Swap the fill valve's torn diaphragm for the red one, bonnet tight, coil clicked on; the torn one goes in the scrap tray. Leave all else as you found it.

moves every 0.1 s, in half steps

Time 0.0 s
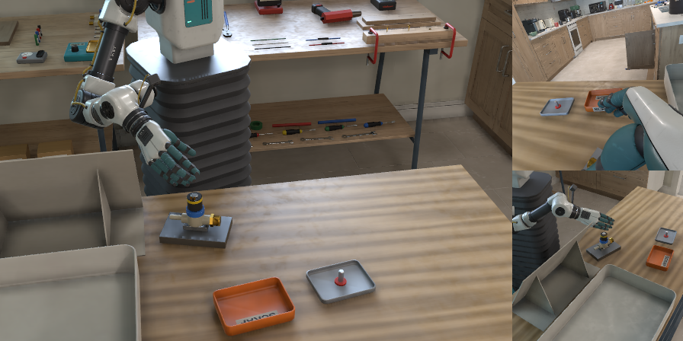C533 R464687548577564502512488402096t515488623i521606624m504606625r487607622l472604602e386695634

R501496501
B501502499
B503508496
R503498503 B507517492
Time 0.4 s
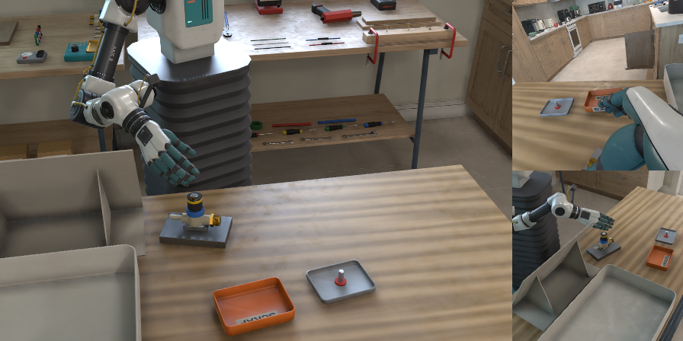C533 R464687548577564501512488401096t515488623i521606624m504606625r487607622l472604602e387695634

B511526488
B515534484
B518541480
B521548476
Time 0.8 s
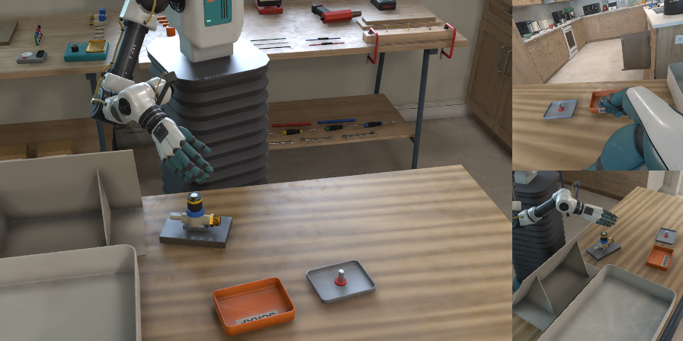C533 R474686550577564497507488401096t515488623i521606624m504606625r487607622l472604602e400696639

B524554474
B526558472
B528562470
B530566468
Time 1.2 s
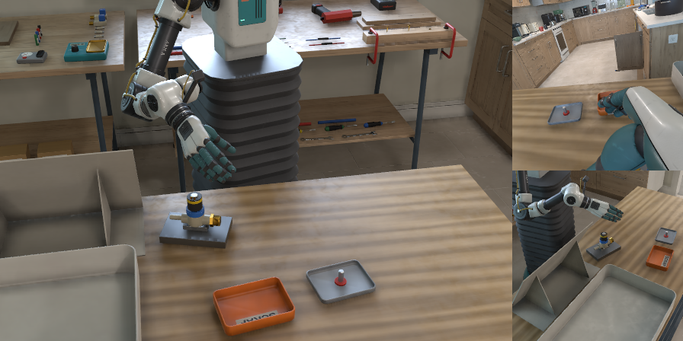C533 R488687551576564491499488401096t515488623i521606624m504606625r487607622l472604602e420695646

B530567467
B530567467
B530566467
B529564469
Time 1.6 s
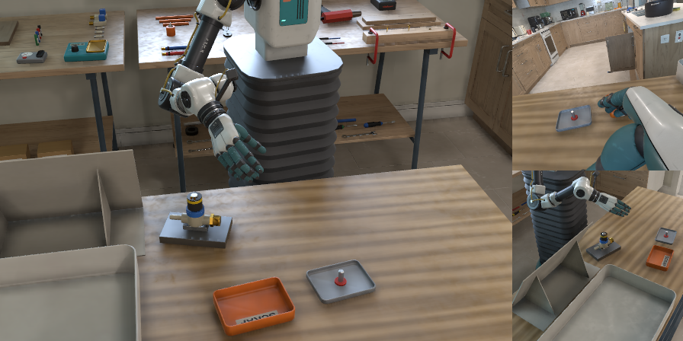C533 R505687550575564484489488401096t515488623i521606624m504606625r487607622l472604602e446695651

B527561470
B525557472
B523551475
B521546478
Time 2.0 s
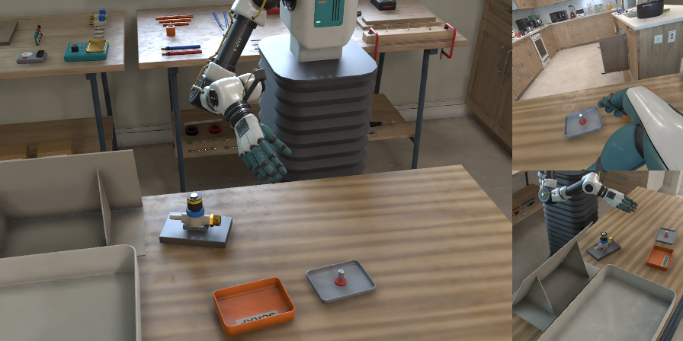C533 R518687549573564478481488403096t515488623i521606624m504606625r487607622l472604602e467695654

B517540481
B513531484
B510524488
B506515493
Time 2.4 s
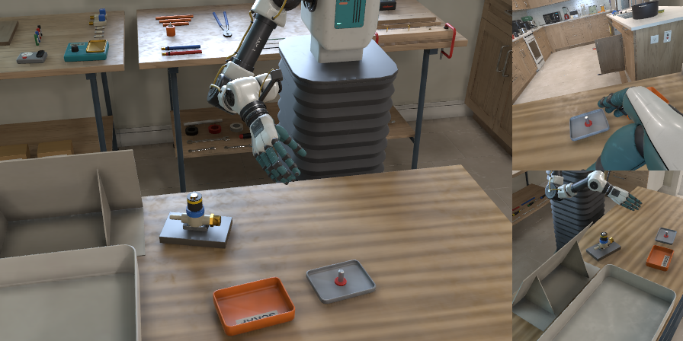C533 R525687548572564475477488403096t515488623i521606624m504606625r487607622l472604602e480695656

hold
hold
hold
hold
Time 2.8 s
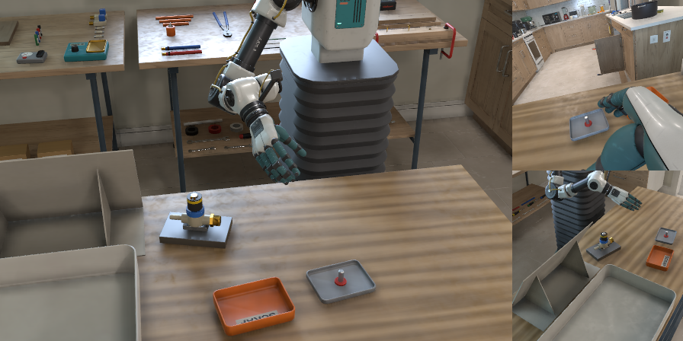C533 R525687548572564475477488403096t515488623i521606624m504606625r487607622l472604602e482695656

hold
hold
hold
hold
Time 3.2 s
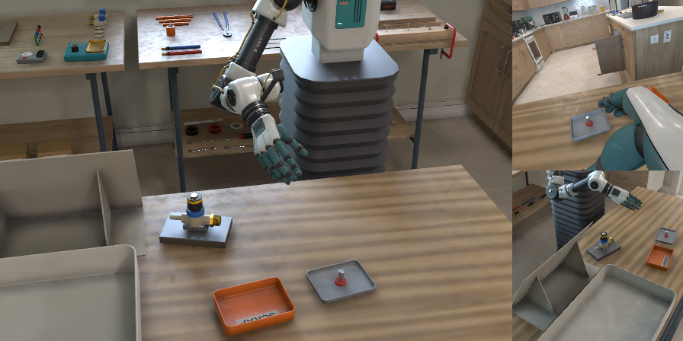C533 R526687548572564475477488403096t515488623i521606624m504606625r487607622l472604602e483695655

hold
hold
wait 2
Rr500499500
Ri501500500m501500500r500480501l501492504
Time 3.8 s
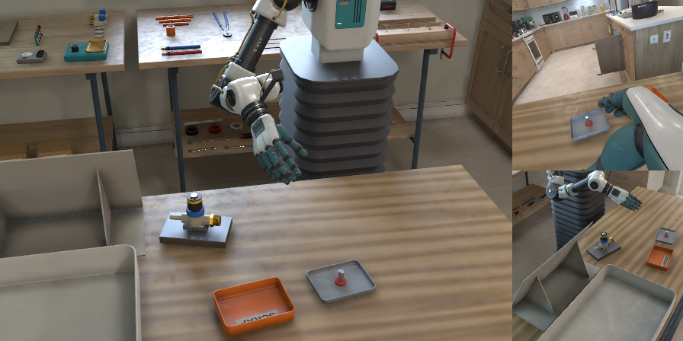C533 R525687548572564475477488403096t515488623i521606624m504606625r487605622l472604602e482695655

Ri502500500m502500500r501448487l503463506
Ri502500500r502439457l507440486
Rr502461448l506449460
Rr502488463l506477456
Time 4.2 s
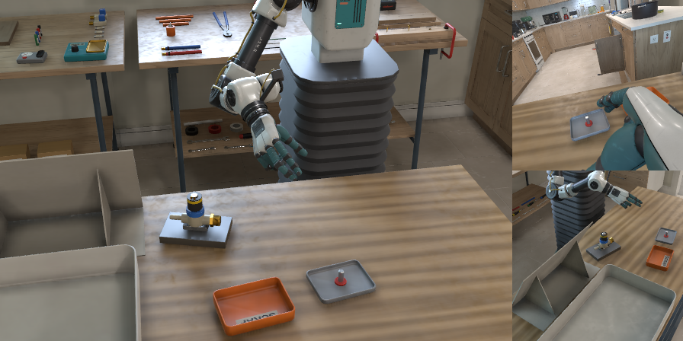C533 R525687548572564475477488403096t515488623i523605624m506606625r490540575l480539578e482695655

Rr501499489l501497473
Rr500500498l500500490
R501496501t500505501i500493501m500494500r500500497l500500496
R492498500498496509500t500512501i500485501m500488500
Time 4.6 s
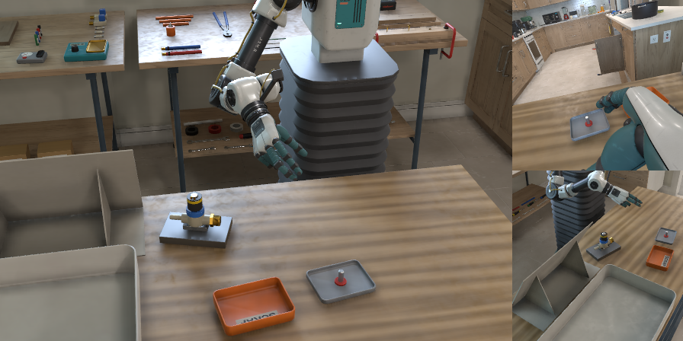C533 R525687548572564475477488403095t515491624i523600625m506602625r490540567l479539560e482695655

R476498500495488517500t500514501i500486501m500488500
R455500496491480533500t500513500i501489500m500488500
R436502495488472543500t500512500i501489500m500488500
R421506495485466554500t500513500i500490500m500488500
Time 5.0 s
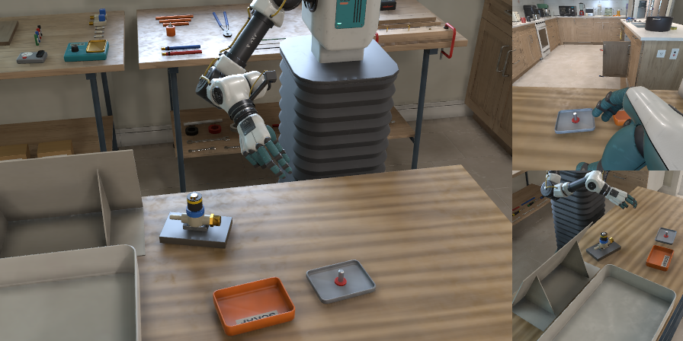C533 R515688547559578480495478402061t515509624i524583626m506586625r490540566l479539560e474689654

R412506495484460561500t500502500i500501500m501496500
R408508497483458566500t500512499i499496499m500495499r500501499l500500499
R406508495481458567500t500503500i500496500m500495500r500501500l500501500
R407510498480458569500t500503500i500495500
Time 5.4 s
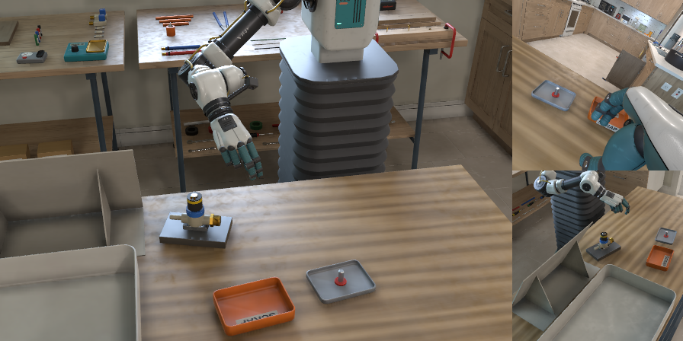C533 R496691546527595482532473409046t515517624i524578625m506578625r490541566l478539559e462677652

R407510498481458567500t501511498i500494499m500494499r500500499l501500500
R407512498481458567500t502526494i499487498m500488497r500500497l500500497
R407512498481458567500t500497500i500501500m500501500r500499500l500499500
R416512499484460561500r500500501l500500501
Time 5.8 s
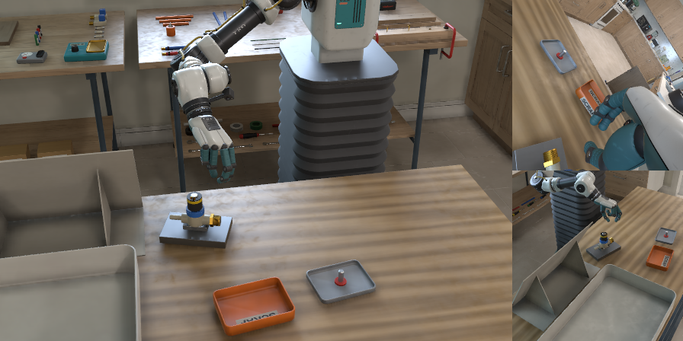C533 R476694545490596472565485426032t516527623i523573625m506573624r490540565l479539558e457671652

R424510500487466556500
R443508502489474541500
R460504502491482530500
R482502502
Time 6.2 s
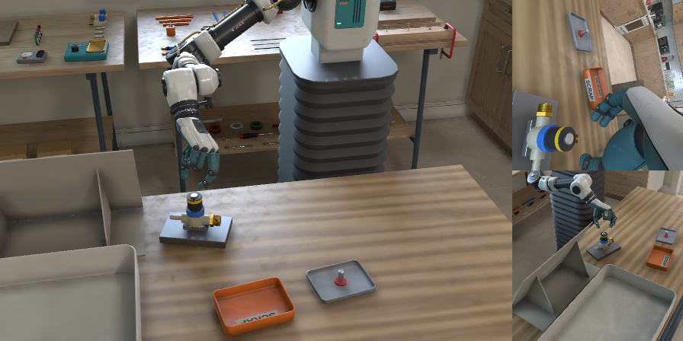C533 R465696545472588463578499438046t515517624i524577625m506577625r490540566l479539559e455667654

R494498500499496507500
hold
hold
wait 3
R504494504
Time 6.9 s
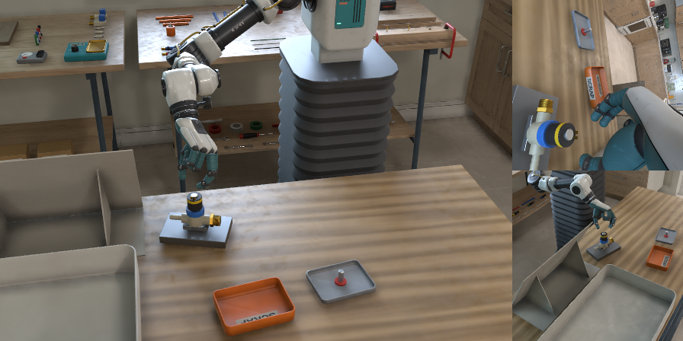C533 R464696544471588463579500439046t515517624i524577625m506577625r490540566l479539559e455667653

R506492503
hold
hold
R501498501
hold
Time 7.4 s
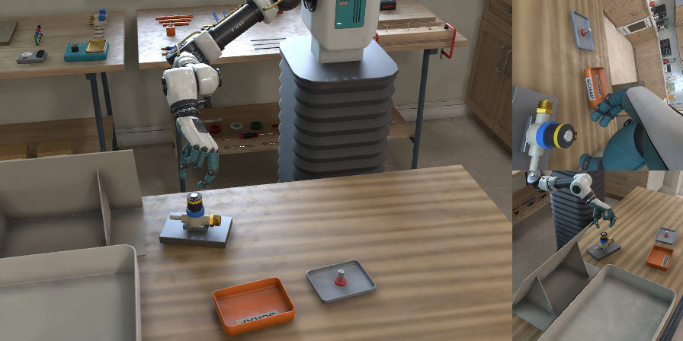C533 R465695545471588463579500439046t515517624i524577625m506577625r490540566l479539559e455667654

R501502501
R503514503
R503534503
R503556506
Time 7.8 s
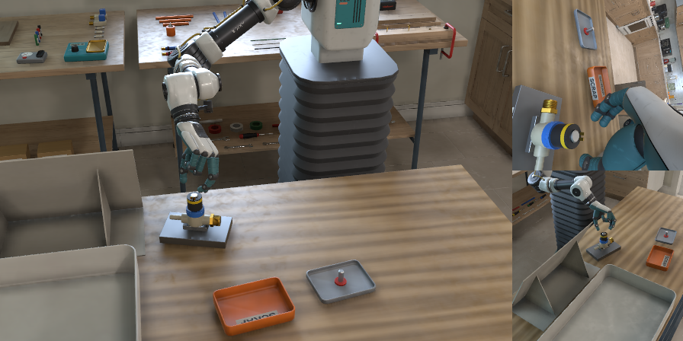C533 R465700545471588463579500439046t515517624i524577625m506577625r490540566l479539559e456669654

R503564506
R503556506
R503538503
hold
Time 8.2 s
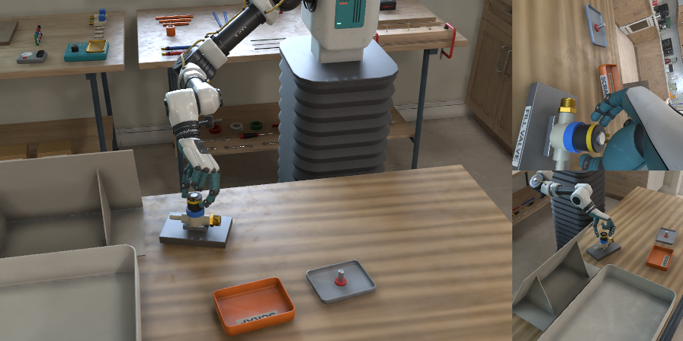C533 R465710545471588463579500439046t515517624i524577625m506577625r490540566l479539559e459674655

R503504503
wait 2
Rt500504500i500497500m500497500
Rt500506500i500496500m500496500
Ri500496500m500496500
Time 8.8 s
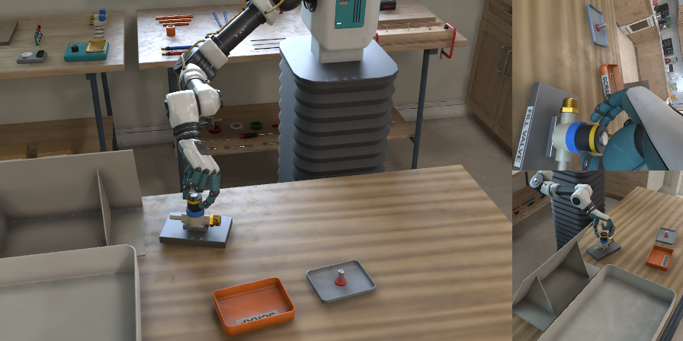C533 R465710546471588463579500439040t515520624i524574625m506575625r490540566l479539559e459675656

Rt500504500i500496500m500496500
Ri500496500m500496500
Rt499499500i500496500m500496500
Rt499498500i500496500m500496500
Rt500499500i500501500m500501500
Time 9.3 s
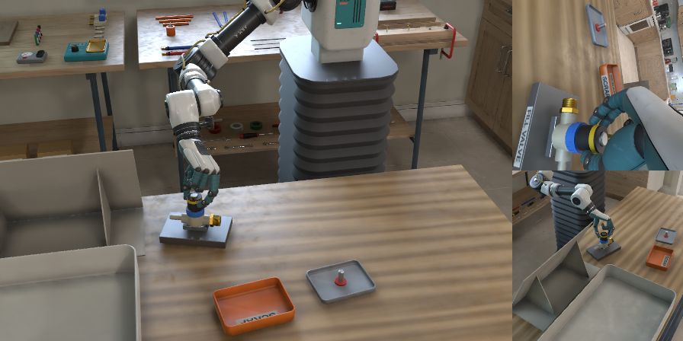C533 R465710545471588463579500439033t515521624i524569625m506569625r490540566l479539559e459675656

Rt501514497i499495498m500495498r500500499l500500499
Rt503531491i498487496m500487495r500500497l500500497
Rt505542482i498479493m499480491l501500497
R501490501r500500497
R503482500t504540482i497478493m499479491r500500497l501501498
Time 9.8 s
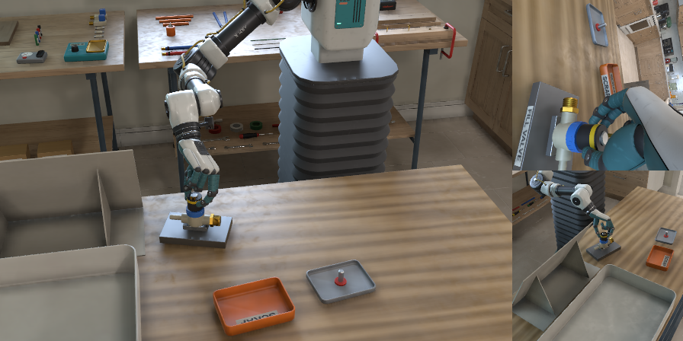C533 R465710546471588463579500439027t516526624i524568625m505569625r490540563l479539556e459675656

R503474500i497478493l500500498
R503464500497500500500r500500497l500500498
R503458503l500500498
R501448501r500501497l500501498
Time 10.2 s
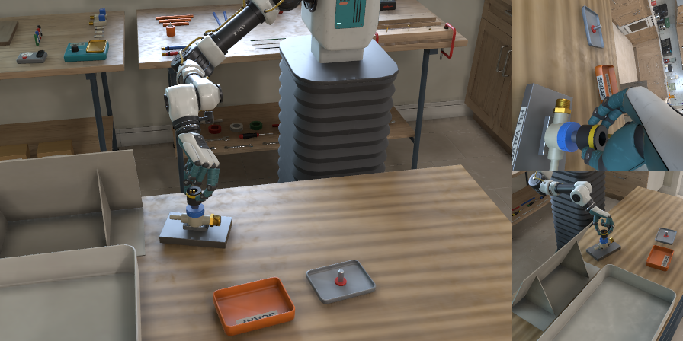C533 R465705546471588462579500439027t516525624i524567625m505568624r491540559l479540554e457672656

R501446501
R501452501
R504468501t503541481r499501499l500501499
hold
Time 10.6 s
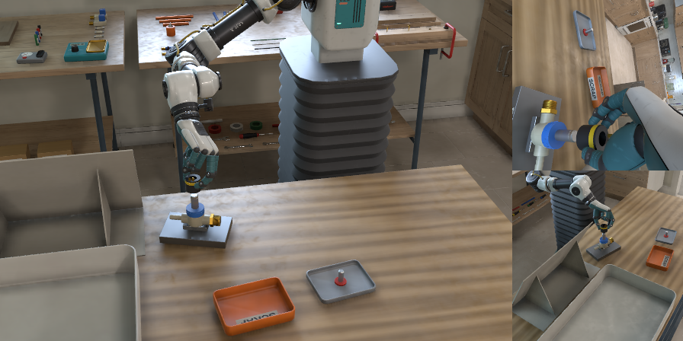C533 R465697546471588462579500439027t516525624i524567625m505568624r490541557l479541552e454667655

hold
Rr500501499l500501499
hold
R507496501
R521498503500496500500
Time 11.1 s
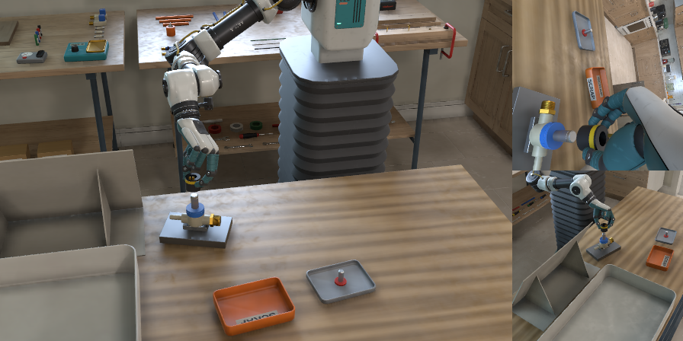C533 R465697545471588462579500439027t515525624i524567625m505568624r490543556l478542551e454667655

R545498504503492500500
R575500504503486500500
R601500506504482498500
R616504507504478498500
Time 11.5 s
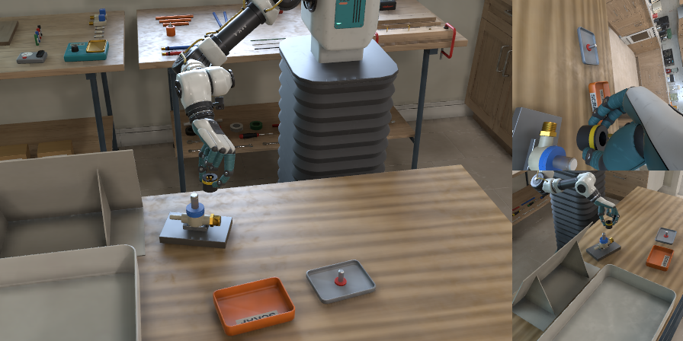C533 R477697546474589461584500445027t515525624i524567625m505568624r490543556l478542551e460674652

R618514508506478500500
R604534506506480500500
R578560504504486498500
R547590502501490499500
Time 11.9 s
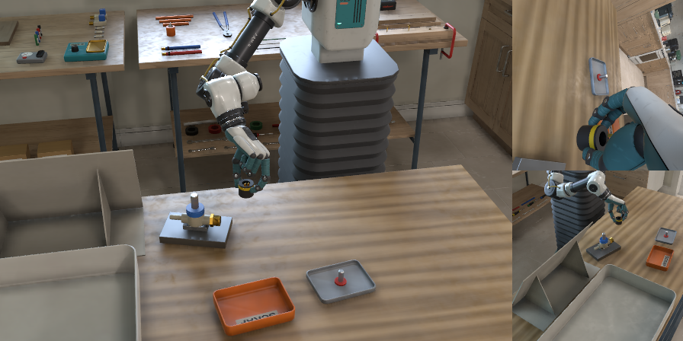C533 R497704547480590462590501456027t515525624i524567625m505568624r490543556l478542551e476687647

R521606503
R507610504500498500500
R503596503
R501572501
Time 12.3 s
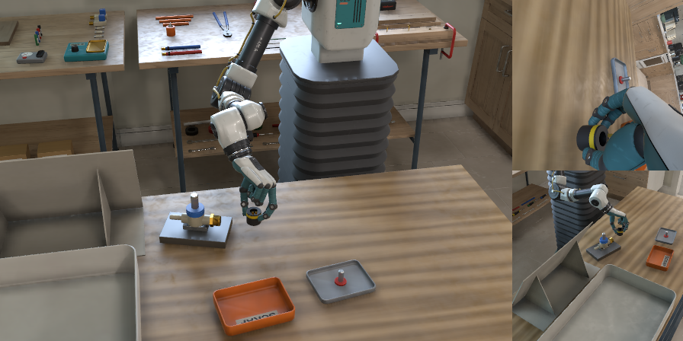C533 R500725547481590462591501458027t515525624i524567625m505568624r490543556l478542551e485695651

R501544501
hold
hold
R503498503
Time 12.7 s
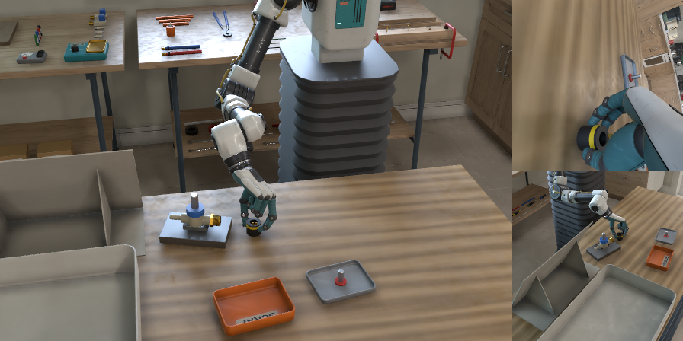C533 R500731547481590461591501458027t514525624i524567625m505568624r490543556l478542551e486696652

hold
Rt503536485i497482494m501483493
Rt501516496i499492498m501493498
Rt500499500i500501500m499500500
Rt500498500i501503500m499502500
Rt501496500i500505500m499504500
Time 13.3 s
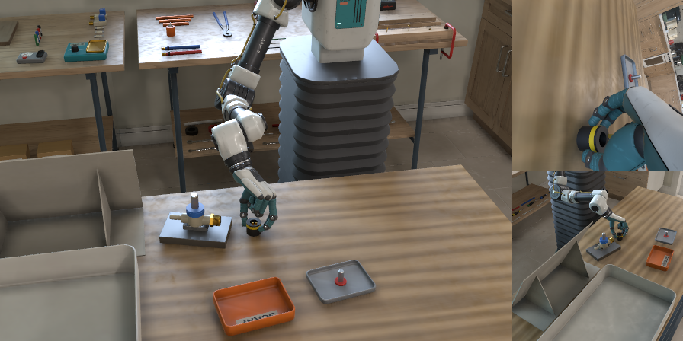C533 R500731547481590461591501458032t514522624i524569625m505569625r490543556l478542551e486696652

Rt501489499i500512500m500512500r500500503l501498502
Ri500508500m501511500r500499504l500499502
R501496501t500495500m502505500r500497504l500499504
Rt500500501i500501500r500498505l500499503
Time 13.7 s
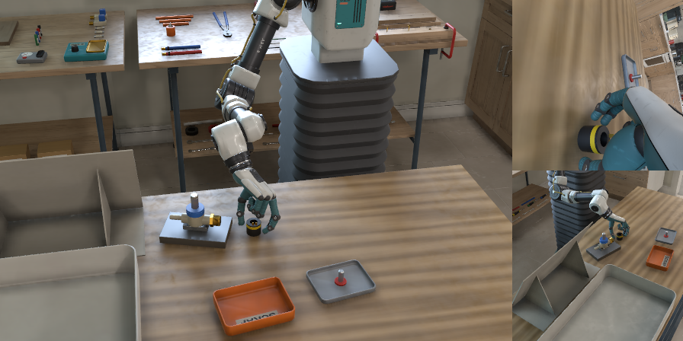C533 R500731547481590461591501458052t515513624i524578625m506580625r490541560l478541553e486696652

R501482501t500502501r500499505l501498504
R501462501r500501503
R501428501r500500502l501499503
R501402501r500500502
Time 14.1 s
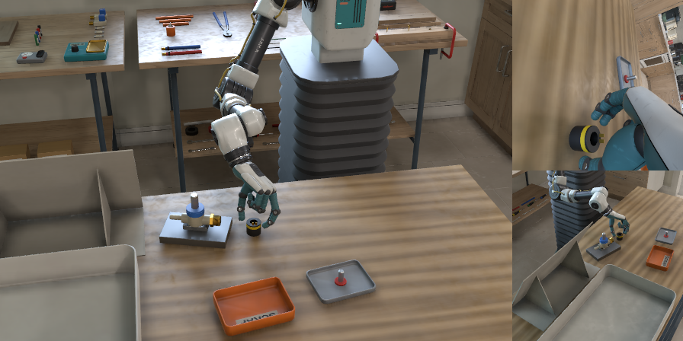C533 R500725547481590461591501458050t515514625i524579625m506579625r490540565l479539558e485695651

R497382500500504500500
R494380500500512497500l500500501
R486400501501528493500
R476430500501546487500
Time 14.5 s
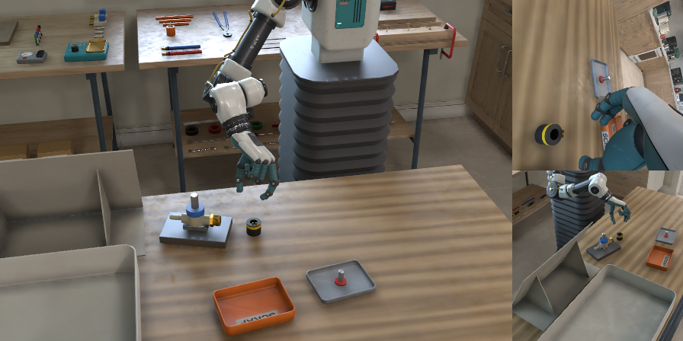C533 R498704547480591463587499451050t515515625i524579625m506579625r490540566l479539559e478689647

R465464497502564483500
R456484495502576480500
R453496495503582479500
R450500495502586477500
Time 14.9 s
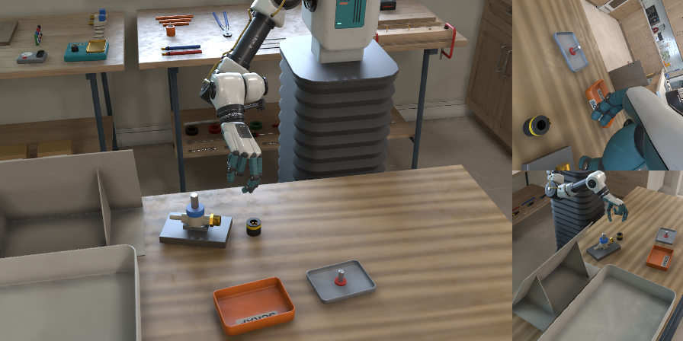C533 R490699546477594475556491417050t515515625i524579625m506579625r490540566l479539559e477689649

R447500495502588477500
R449500496503586479500
R447498495502586480500
R449500496502586480500
